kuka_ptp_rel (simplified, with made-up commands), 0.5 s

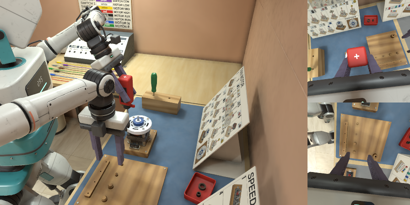R joints 139 50 -125 115 -61 83 -16, 389 -235 178, 0 0 -100, 94 -35 0, 60. L joints 118 22 -86 108 92 -81 65, 452 -14 261, 46 -21 -86, -42 -91 0, 42. Torso joints 286. Camera 482 -753 716, 7 83 -55, 100 -8 0

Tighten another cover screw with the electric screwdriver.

L: PTP_REL {A1 -0.12, A2 0.01, A3 -0.07, A4 0.12, A5 -0.16, A6 0.08, A7 0.10}
L: GRIP(31.8)
